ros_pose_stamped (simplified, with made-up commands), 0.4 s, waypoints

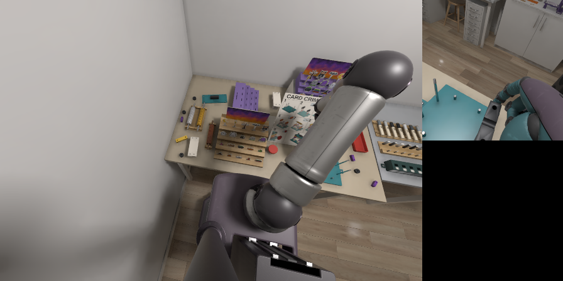R 389 -322 168, 5 -37 -93, -99 -13 0, 45, tips 15 6 124, 15 88 125, 6 44 63, -10 42 56, -22 42 51. Base. Camera 3 165 880, 42 8 -90, 19 -98 0
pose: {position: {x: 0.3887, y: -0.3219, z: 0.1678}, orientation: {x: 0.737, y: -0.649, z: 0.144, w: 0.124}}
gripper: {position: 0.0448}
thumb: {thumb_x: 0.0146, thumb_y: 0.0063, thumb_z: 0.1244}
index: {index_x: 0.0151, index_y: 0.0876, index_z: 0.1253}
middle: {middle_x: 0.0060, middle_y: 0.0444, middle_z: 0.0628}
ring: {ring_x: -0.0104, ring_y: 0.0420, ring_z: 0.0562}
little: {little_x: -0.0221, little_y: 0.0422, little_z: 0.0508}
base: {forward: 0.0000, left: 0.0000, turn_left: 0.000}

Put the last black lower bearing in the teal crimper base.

pose: {position: {x: 0.3703, y: -0.4413, z: 0.1832}, orientation: {x: 0.705, y: -0.683, z: 0.136, w: 0.131}}
gripper: {position: 0.0293}
thumb: {thumb_x: 0.0161, thumb_y: 0.0239, thumb_z: 0.1232}
index: {index_x: 0.0162, index_y: 0.0698, index_z: 0.1242}
middle: {middle_x: 0.0060, middle_y: 0.0444, middle_z: 0.0627}
ring: {ring_x: -0.0106, ring_y: 0.0422, ring_z: 0.0561}
little: {little_x: -0.0217, little_y: 0.0422, little_z: 0.0506}
base: {forward: 0.0001, left: -0.0001, turn_left: 0.000}
